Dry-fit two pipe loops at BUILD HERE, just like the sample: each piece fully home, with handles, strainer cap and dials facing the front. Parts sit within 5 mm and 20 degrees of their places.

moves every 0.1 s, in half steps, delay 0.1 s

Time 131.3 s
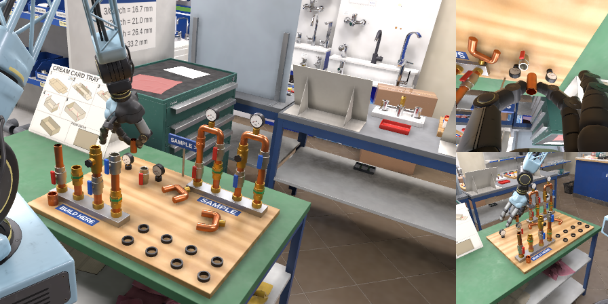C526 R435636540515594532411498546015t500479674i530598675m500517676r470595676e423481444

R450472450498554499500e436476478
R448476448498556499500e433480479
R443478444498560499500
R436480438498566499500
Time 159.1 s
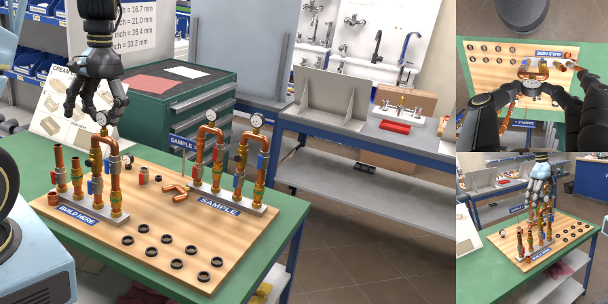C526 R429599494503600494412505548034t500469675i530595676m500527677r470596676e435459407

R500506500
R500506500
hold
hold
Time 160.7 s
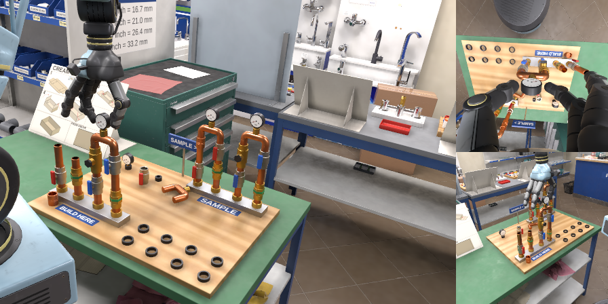C526 R429600494503600495412505548053t500461675i530612667m500536678r470613667e435460407

R499472502i500509493r500508493
R503470518500498500500i500506495r500505495
R512482539500496500500t500501500m500499500r500504496
R522520562500486500500t500504500m500495500
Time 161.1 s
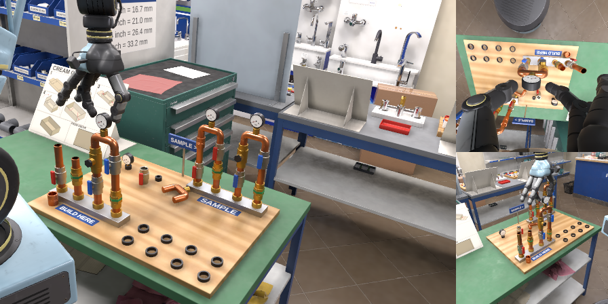C526 R429595497503600495412505547055t500459675i530623658m500538678r470623658e435460407

R527558580502474501500i500501499
R528584585503464503500t500504500
R528594585503456503500t500504500i500499501m500494499r500499501
R529596581506452502500t500500501i500501500m500500501r500501500
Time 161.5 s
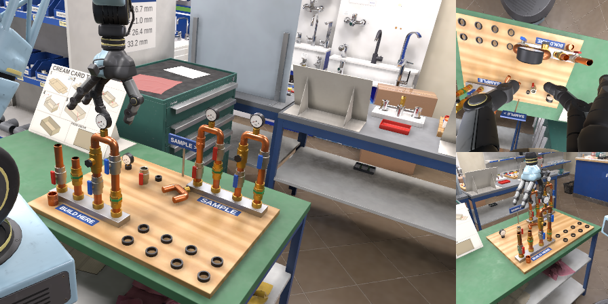C526 R434608513502600496404503527046t500463675i530624657m500533678r470624657e445472427

R528598579506450502500t500501500m500498500
R528600577505450504500m500502500
R528602577505452504500t500501500m500501500
R526598570503456503500
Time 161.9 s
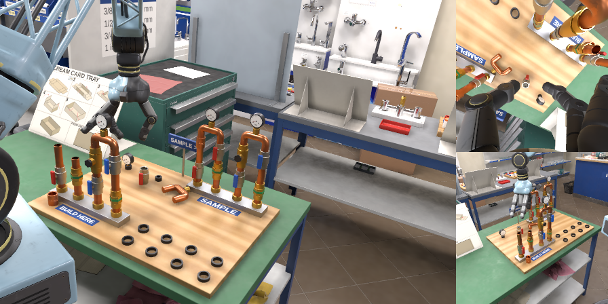C526 R441629531501600498400501491044t500464676i530624658m500532678r470625657e456491444

R522592562503464503500
R516582552504476501500
R514570539504486501500
R507554525
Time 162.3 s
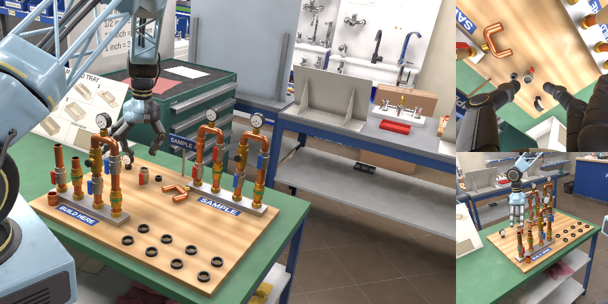C526 R445648543499600499405499469045t500465676i530624658m500533678r470625657e462508456

R505540512502496499500
R501522504502498499500
hold
R501500498
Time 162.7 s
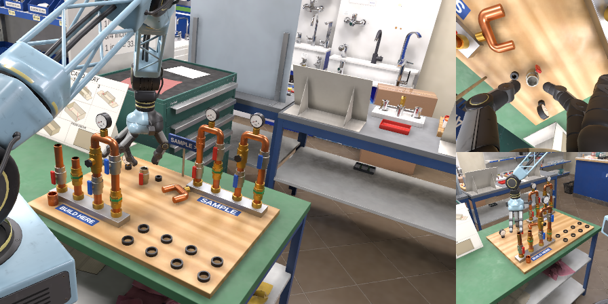C526 R446655546499600500406499466045t500465676i530624658m500533678r470625657e463512458

hold
R500502500t500501500i500501499m500499500
R500512500
R502524501500498500500t500507498i500499501m500489497r500497502
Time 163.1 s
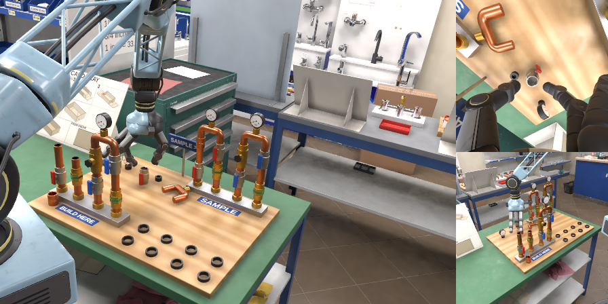C526 R446656546499600500406499466044t500465676i530623658m500532678r470625657e463513459

R502532501t500502500i500501499m500498500r500499500
R500530500500498500500t500504499m500494499r500499500
R501522498t500510498i500498502m500487497r500496504
R501516498t500499501i500502498m500501501r500502499
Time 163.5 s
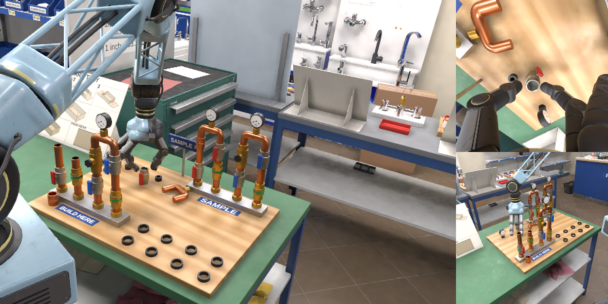C526 R446662546499600500406499465034t500469675i530622659m500526677r470623658e463517461

Rt500501501
Rt500504499i500502498m500493498r500500499
Rt500510497i500499501m500483495r500497503
Rt500510497i500498502m500482494r500493506
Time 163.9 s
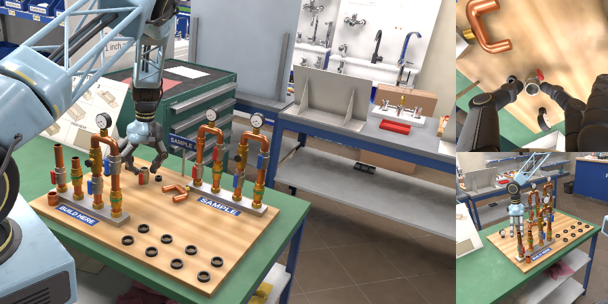C526 R446663546499600500406499465027t500473675i530621660m500523677r470623658e463517461

Rt500509498i500497502m500487496r500492506
Rt500510497i500495504m500487496
R500482500t500511497i500494505m500485495r500496503
R499460498t500512497i500492506m500483495r500499501
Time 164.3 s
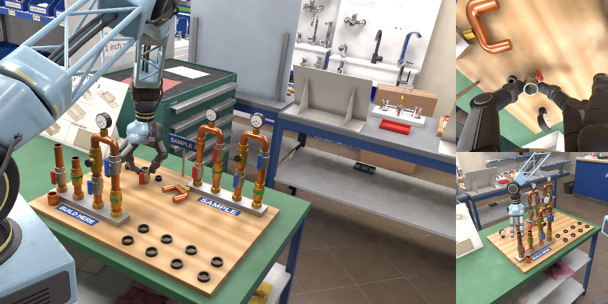C526 R446663546499600500406499465023t500474675i530617664m500520676r470611668e463517461

R492430492500504500500m500483494r500499500
R484406483500506500500t500513496m500481493
R466392472500512500500t500514495m500479491r500499500
R450392455500518500500t500516495m500477491r500495503
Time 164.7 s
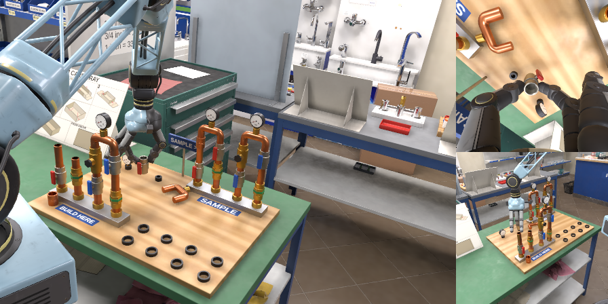C526 R443647544499600501405500468023t500474675i530607671m500520677r470608669e460503453

R435402442498520499500t500516494i500504497m500476490r500493504
R427414434498520501500t500517494m500475489r500495503
R419428427498520501500t500517494i500505496m500473489
R414440422498520501500t500518494i500506496m500472488r500499500
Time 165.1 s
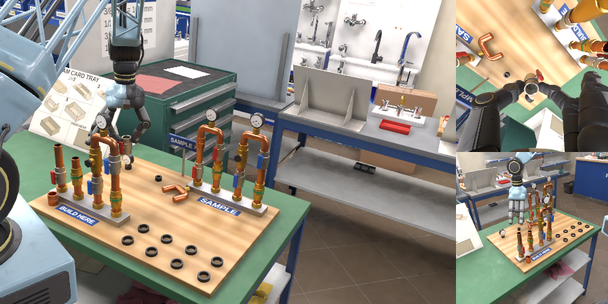C526 R429627531499600501402500483022t500475675i530606672m500520677r470603673e450484440

R412454421498518501500t500519493m500471487
R415466424498516501500
R425480433498512501500t500520492m500469486
R437494443
